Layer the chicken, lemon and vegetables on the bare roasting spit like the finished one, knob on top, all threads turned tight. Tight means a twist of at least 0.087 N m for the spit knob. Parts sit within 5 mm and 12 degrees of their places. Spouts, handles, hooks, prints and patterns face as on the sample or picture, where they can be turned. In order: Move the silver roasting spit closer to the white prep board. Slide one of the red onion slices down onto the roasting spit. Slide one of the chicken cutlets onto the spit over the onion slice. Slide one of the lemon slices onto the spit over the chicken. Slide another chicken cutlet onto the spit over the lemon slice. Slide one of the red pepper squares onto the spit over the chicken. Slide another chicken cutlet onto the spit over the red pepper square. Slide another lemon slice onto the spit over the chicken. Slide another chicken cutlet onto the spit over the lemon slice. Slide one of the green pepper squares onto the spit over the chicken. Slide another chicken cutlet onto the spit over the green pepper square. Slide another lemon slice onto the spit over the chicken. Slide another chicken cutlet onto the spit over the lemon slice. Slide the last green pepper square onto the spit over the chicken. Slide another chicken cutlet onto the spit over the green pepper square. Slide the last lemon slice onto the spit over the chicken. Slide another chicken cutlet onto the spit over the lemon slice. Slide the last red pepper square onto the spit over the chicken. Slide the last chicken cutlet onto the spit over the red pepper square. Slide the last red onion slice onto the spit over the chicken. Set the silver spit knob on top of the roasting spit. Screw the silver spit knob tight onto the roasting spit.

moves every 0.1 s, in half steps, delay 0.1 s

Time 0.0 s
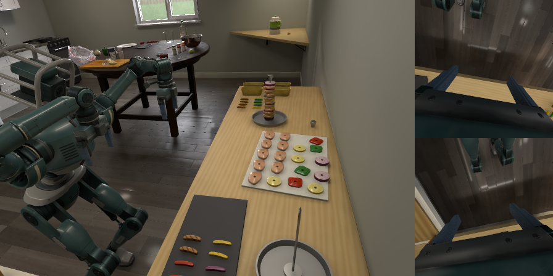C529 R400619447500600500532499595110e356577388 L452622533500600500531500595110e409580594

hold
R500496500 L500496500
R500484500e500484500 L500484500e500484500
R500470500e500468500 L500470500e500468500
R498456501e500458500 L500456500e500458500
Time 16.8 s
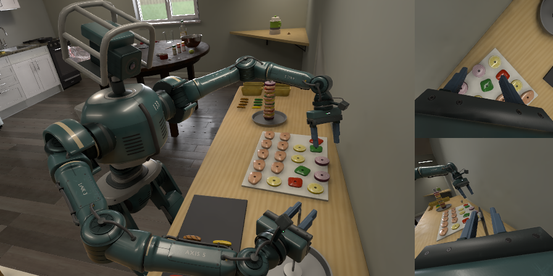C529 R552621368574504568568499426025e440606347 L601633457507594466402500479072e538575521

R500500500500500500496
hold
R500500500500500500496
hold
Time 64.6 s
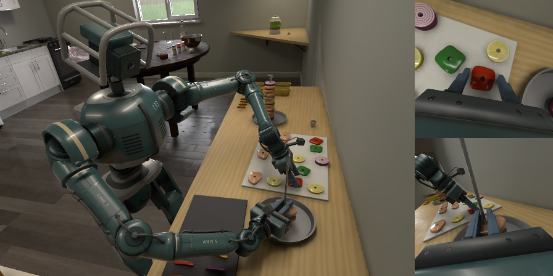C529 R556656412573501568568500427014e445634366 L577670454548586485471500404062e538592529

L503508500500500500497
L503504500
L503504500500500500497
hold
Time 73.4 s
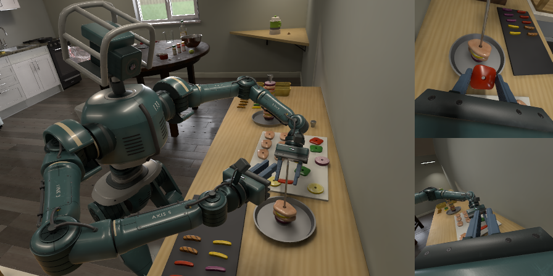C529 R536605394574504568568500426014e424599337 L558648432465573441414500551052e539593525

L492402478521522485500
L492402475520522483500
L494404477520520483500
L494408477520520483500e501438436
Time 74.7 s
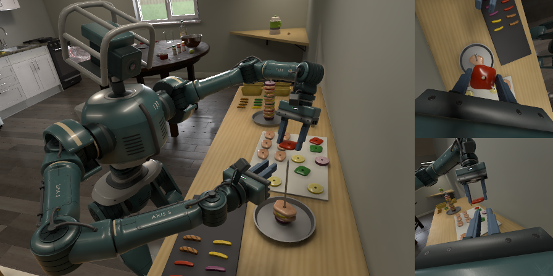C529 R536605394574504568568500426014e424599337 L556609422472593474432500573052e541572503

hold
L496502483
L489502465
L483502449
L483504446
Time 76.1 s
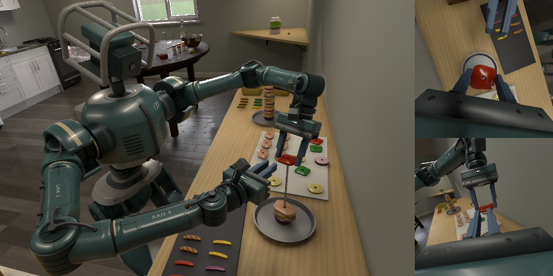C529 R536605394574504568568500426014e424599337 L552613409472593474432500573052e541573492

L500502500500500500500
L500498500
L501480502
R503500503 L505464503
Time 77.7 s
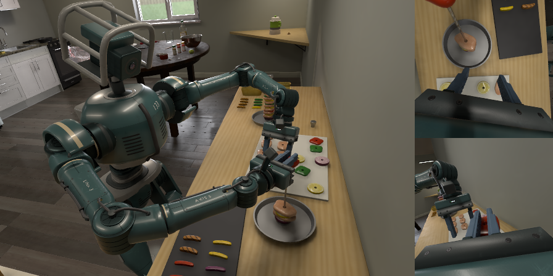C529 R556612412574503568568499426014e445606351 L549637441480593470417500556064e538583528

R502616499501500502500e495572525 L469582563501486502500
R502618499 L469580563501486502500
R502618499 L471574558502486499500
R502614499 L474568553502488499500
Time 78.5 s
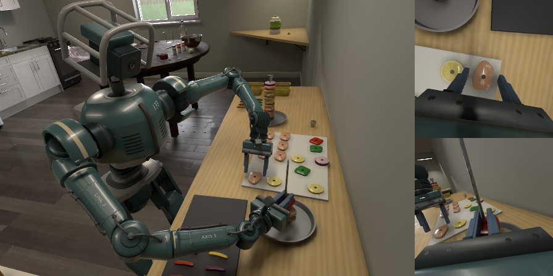C529 R556652412574502568568500426014e444632364 L537666464486594469409500540064e525593550

R502530499
hold
hold
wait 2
L504502499
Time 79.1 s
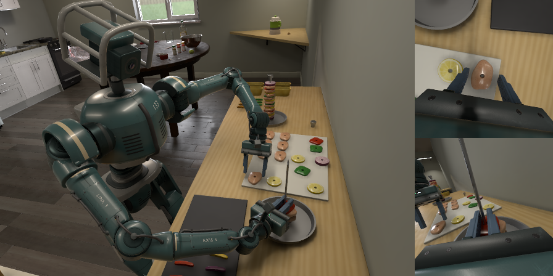C529 R556655412574502568568500426014e445633365 L537666464486594469409500540064e525593550

hold
hold
hold
L503516500500500500497
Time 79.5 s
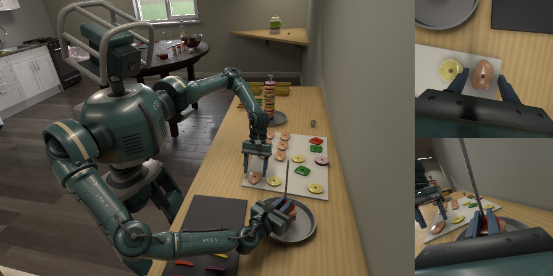C529 R556655412574502568568500426014e445633365 L537666464486594469409500540064e525593550

L504530499500500500496
L504532499
L503522500500500500497
L501512502
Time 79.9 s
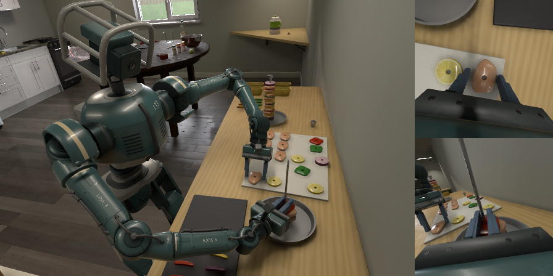C529 R556655412574502568568500426014e445633365 L538671464486594469409500541057e526593548

L502506499500500500497
L502502499
L502502499500500500497
hold
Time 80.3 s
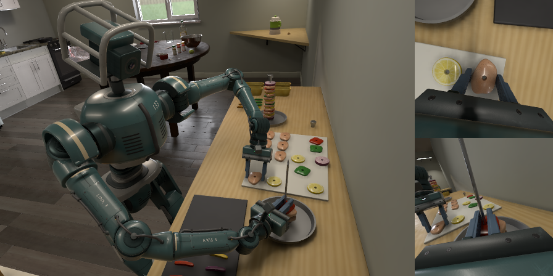C529 R556655412574502568568500426014e445633365 L538672464486594469409500541051e527594548

L503502500498500501497
hold
R499512498
R497494497 L500502500500498500496
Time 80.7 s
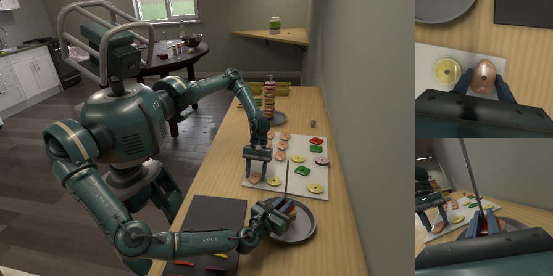C529 R556655412574502568568500426014e445633365 L538672464486594468409500541051e526594548

R495472494 L500498500500498500509
R486440483 L500478497
R472424476 L502452493500496500500
R464418470e467444436 L505438481500484500500
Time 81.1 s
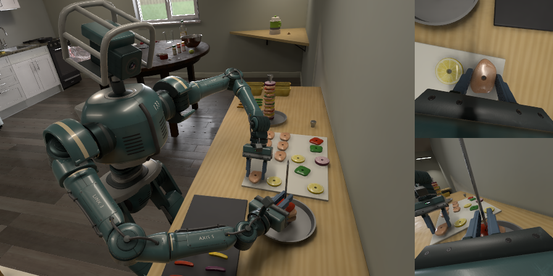C529 R554646409574503567567500426014e442630360 L538669464486594468408500539051e526593549

R464416470e468438440 L507436468500470500500
R466414469e468440449 L511434460500464500500
R466418469e466442456 L512434458500464500500
R465416467e464442460 L512434456500464500500
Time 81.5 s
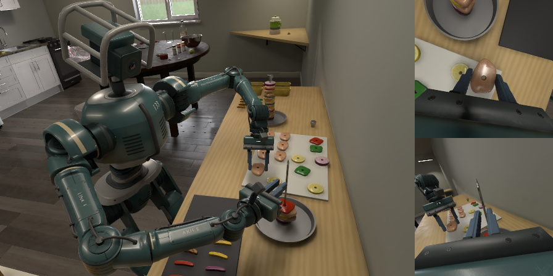C529 R546628403574503567567500426014e435618347 L540654457494594466402500518051e527591548

R464418470498498501500e466442466 L512436456500464500500
R468426472e468446472 L511438457500464500500e523472462
R472434476e472452479 L512436458500462500500e521468459
R480450483e478466487 L512436456500462500500e519464458
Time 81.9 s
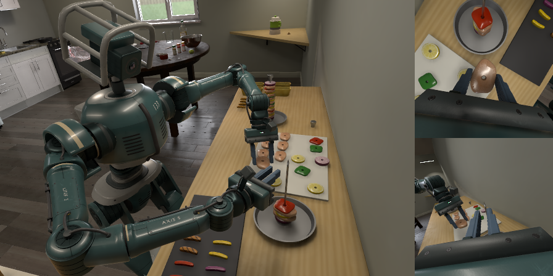C529 R538609395574504567567500426014e426602339 L543638446504594466401500487051e532585539

R488470489e488480492 L512438456500462500500e520466452
R496488495e495490497 L512440456500462500500
L512438456500462500500
R500500500 L512438456500464500500
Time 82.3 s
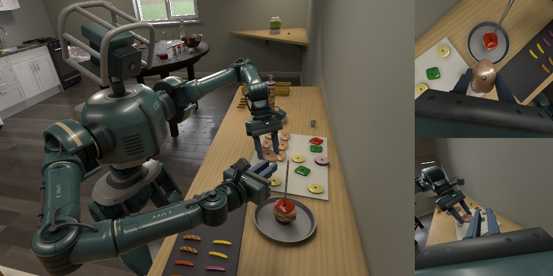C529 R537605394574504567568500426014e424599337 L546627437513594468407500463051e536579531

L514440454500464500500
L512444456500466500500
L511448460500468500500
L507464471500476500500
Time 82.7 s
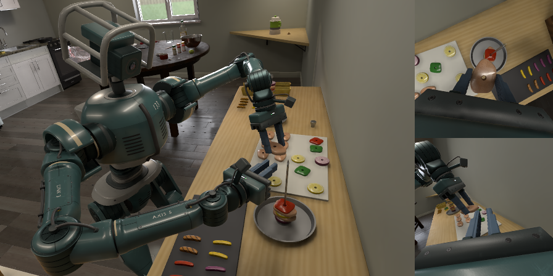C529 R537605394574504568568500426014e424599337 L549612427521594473422500438051e538569516

L504478483499486498500
L504490492499494498500
L500496497
hold
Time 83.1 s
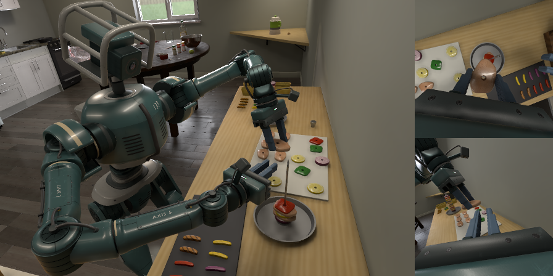C529 R537605394574504568568500426014e424599337 L549609424523594474426500433051e538567513

hold
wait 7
L505500481
L509502461
L513502444
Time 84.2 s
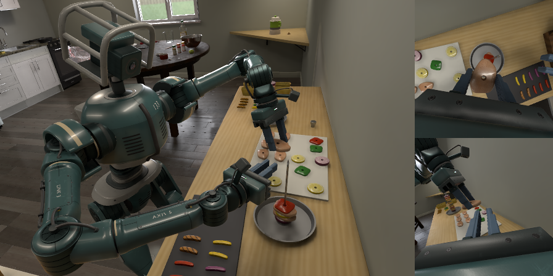C529 R537605394574504568568500426014e424599337 L550609423523594474426500433051e538567511

L514502439e500488440
L512504448
L510508465
L506514482
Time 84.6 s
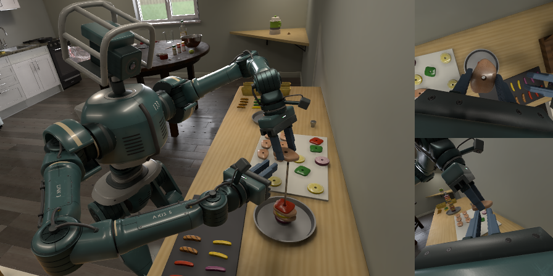C529 R537605394574504567568500426014e424599337 L553610410523594475426500433051e539565498

L500516494500500500500
hold
hold
L501500502
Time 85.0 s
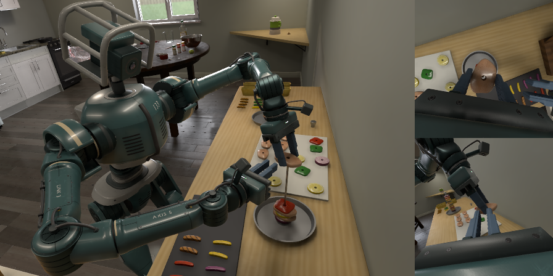C529 R537605394574504568568500426014e424599337 L553613409523594474426500433051e539566497

hold
L500500500500500500519
L500502500
hold
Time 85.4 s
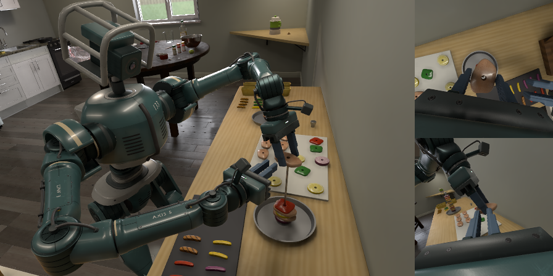C529 R537605394574504568568500426014e424599337 L553613409523594474426500433059e539566497

L500502500
L500498500
L498482501
L495464504500498500500
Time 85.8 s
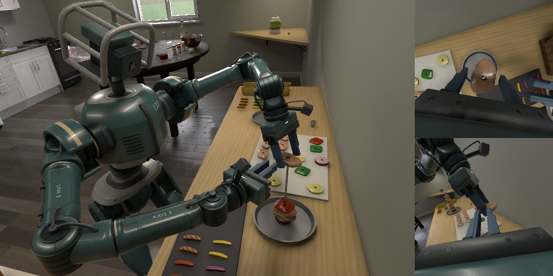C529 R537605394574504568568500426014e424599337 L553612409523594474426500433070e539566497

L484466518500494500500
L471478534499488498500
L464498556497482497500
R503500503 L463520571496478495500
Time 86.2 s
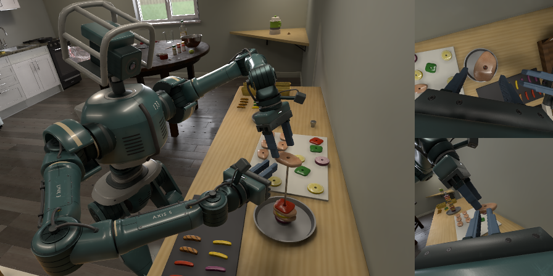C529 R537605394574504568568500426014e424599337 L549606414526593475431500428070e538563501

R517498517 L477548572496474495500
R537498534 L499568564497472497500
R555498547 L515582558497472497500e502528546
R566498557 L521586553496474495500
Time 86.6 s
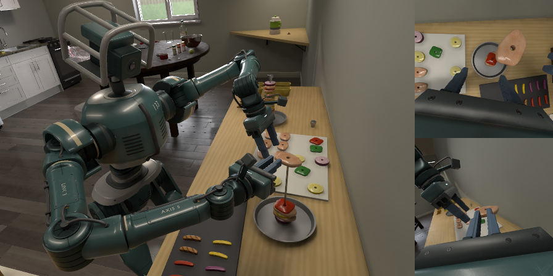C529 R542604399574504568568500426014e429599339 L545618429534592478446500416070e538567513

R563502559 L522586552498474494500
R552510550 L524586550499472496500
R536524530 L524586550499472496500
R517536514 L522588552498474494500
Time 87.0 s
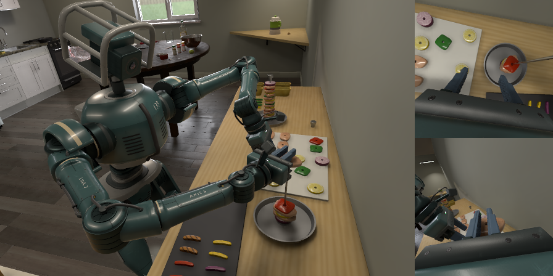C529 R555607411573504568568500426014e445601350 L551639442542590485467500405070e539577523

R507546505 L522588552498474494500e498532520
R501562502 L522586552499472493500e500530516
R501590502 L523580546500474494500
R501610502 L520572543499478496500
